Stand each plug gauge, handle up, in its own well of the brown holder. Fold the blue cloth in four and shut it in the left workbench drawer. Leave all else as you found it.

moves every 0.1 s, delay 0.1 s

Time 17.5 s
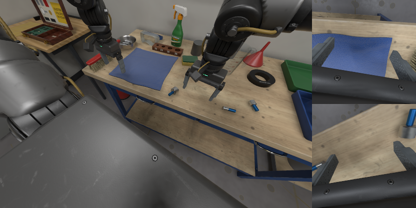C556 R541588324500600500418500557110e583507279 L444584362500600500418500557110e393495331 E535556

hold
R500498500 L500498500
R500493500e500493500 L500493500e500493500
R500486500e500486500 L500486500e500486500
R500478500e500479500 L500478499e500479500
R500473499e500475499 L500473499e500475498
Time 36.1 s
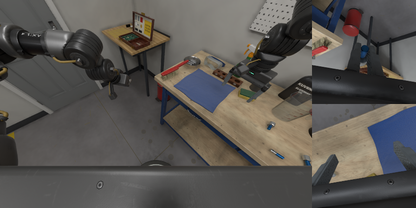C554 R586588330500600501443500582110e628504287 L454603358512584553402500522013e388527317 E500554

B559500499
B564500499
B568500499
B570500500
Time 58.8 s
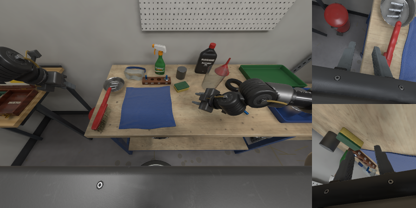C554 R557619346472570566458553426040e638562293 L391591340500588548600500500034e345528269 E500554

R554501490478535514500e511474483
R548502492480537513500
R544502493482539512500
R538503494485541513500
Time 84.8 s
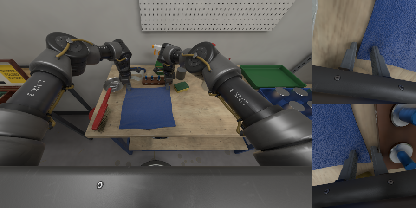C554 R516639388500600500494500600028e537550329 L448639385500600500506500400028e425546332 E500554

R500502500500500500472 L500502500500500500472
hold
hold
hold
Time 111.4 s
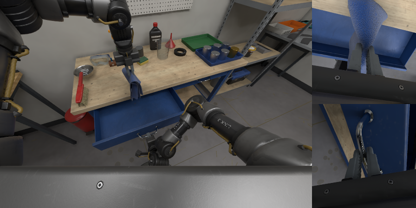C555 R484667308471556578481417552012e545600316 L463594365499600502593500536011e420509322 E500554

L539522467508500503500
L535531470507500502500
L526540478505500501500e524519509
L518547484504500501500
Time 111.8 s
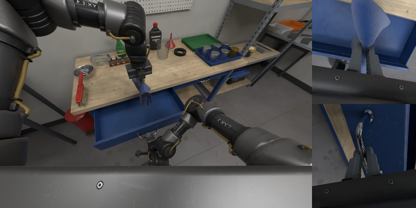C554 R483667308471556578481417552012e545600316 L477602354495599513593500537011e427512324 E500554

L509550492
L503552495
L498551498
L494551497
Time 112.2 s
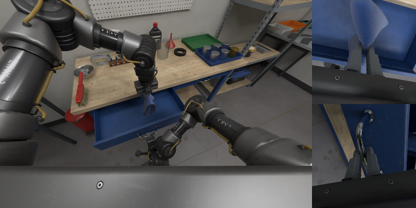C555 R483667308471556578481417552012e545600316 L482621350494599516593500537011e434523328 E500554

L487548495
L479545492
L470539489e480524503
L465536486
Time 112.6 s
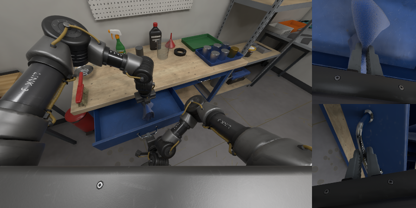C555 R483667308471556578481417552012e545600315 L477641347494599516593500537011e430540331 E500554

L463532485
L462532484
L463529485
L464528486e462529495
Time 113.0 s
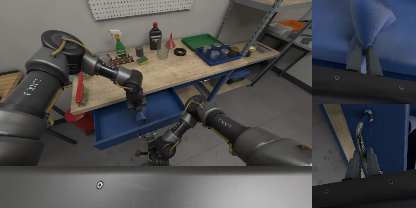C555 R483666308471556578481417552012e545600316 L465652343494599516593500536011e422545331 E500554

L466525487e464528493
L466525487e466527491
L468523487e465526489
L468522487e464525487
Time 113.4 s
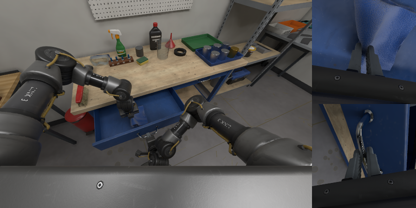C555 R483667308471556578481417552012e545600316 L452663338494599516593500536011e409556328 E500554

L472520489
L478515492
L488509495
hold
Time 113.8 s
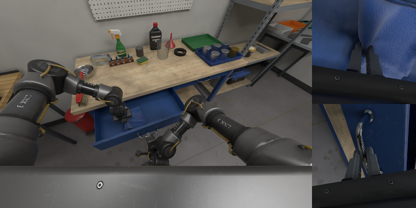C555 R484667308471556578481417552012e546600316 L441671333494599516593500536011e397564324 E500554

L499500499
hold
hold
L500500499500500500539
hold
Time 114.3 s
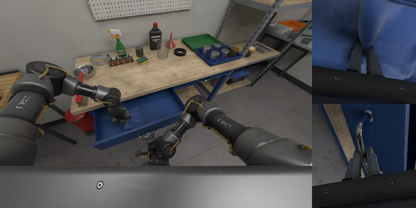C555 R483667308471556578481417552012e545600316 L440671333494599516593500536011e396564323 E500554

hold
hold
hold
hold
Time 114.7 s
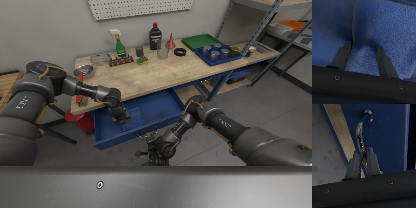C555 R483667308471556578481417552012e545600316 L441671333494599516593500536050e396564323 E500554

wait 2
L498492499
L496484499
L494473498
L493465498
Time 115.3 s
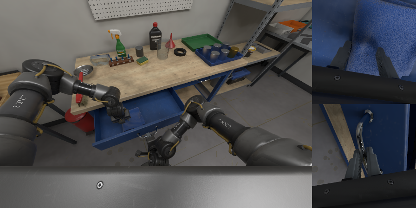C555 R483667308471556578481417552012e545600316 L440668333494599516593500536050e395562323 E500554

L493454498
L495447498
L497442499e495452497
L499440499e496449495
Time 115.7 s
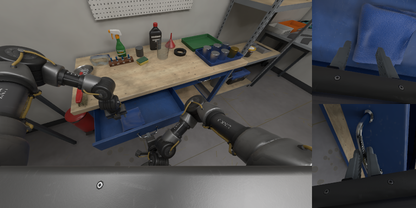C555 R483667308471556578481417552012e545600316 L438650332494598516593499536050e391550322 E500554

L500447500e497455494
L500460499e498468494
L499476500
hold
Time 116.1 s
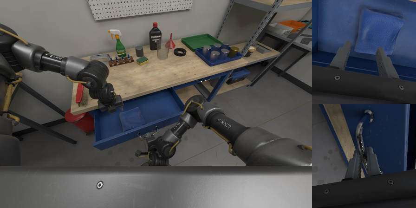C554 R483667308471556578481417552012e545600316 L438632332494598517593500536050e390534320 E500554

hold
hold
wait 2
R495500508
R491500518
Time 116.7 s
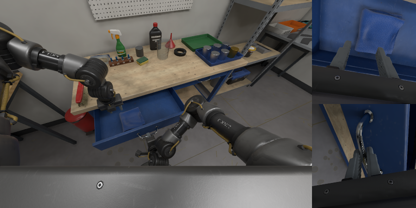C555 R483667308471556578481417552012e545600316 L438631332494599516593500536050e389532320 E500554

R485500534
R481500544
R479500549
R479500549
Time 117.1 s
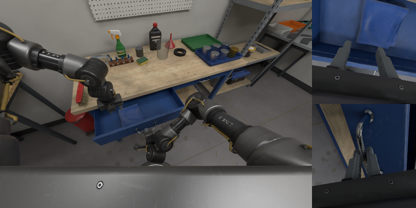C554 R479667318470556577480417553012e545596319 L437631332494598516593500536050e389532320 E500554

R480500548
R480500547
R480500547e491486505
R480500547e490489503
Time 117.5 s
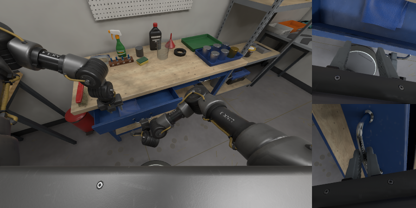C554 R472667337470556577480417552012e543590322 L437631332494598516593500536050e389532320 E500554

R480500547
R481500547
R481500547
R481500547e488502496
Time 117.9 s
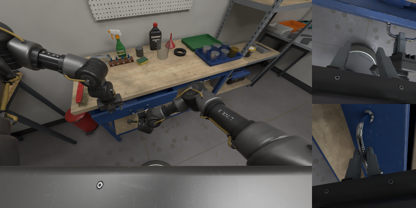C554 R465667355470556577480417552012e539586322 L437631332494598516593500536050e389532320 E500554

R482500544e489506494
R484500538
R488500528
R492500519
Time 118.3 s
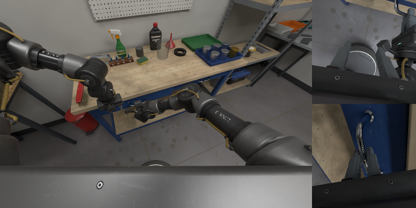C554 R458667371470556577480417553012e534587320 L438631332494598516593500536050e389532320 E500554

R495500511
R496500507
R498500504
hold
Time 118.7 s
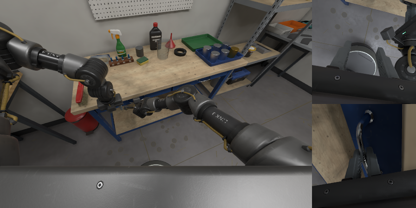C554 R456667377470556577480417552012e530587318 L438631332494599516593500536050e390532320 E500554

R499500501
hold
hold
R499500501500499499523
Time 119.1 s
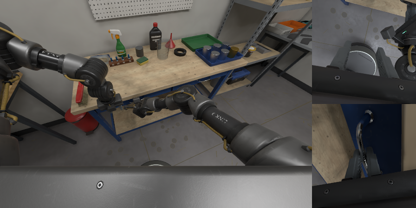C554 R456667378470556577480417553012e530587318 L438631332494599516593500536050e390532320 E500554

hold
hold
hold
hold
hold
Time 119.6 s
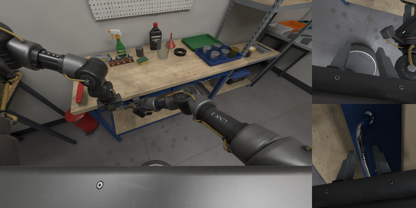C555 R456667378470556577480417553035e530587318 L438631332494599516593500536050e390532320 E500554

hold
hold
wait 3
R500499499
hold
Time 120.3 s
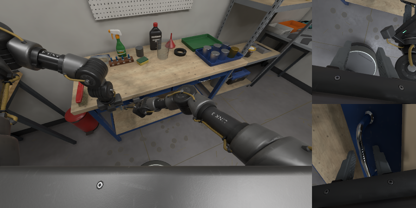C554 R456667378470556577479417552035e530587318 L438631332494599516593500536050e390532320 E500554

hold
hold
R503496494
R506491487
R509486477
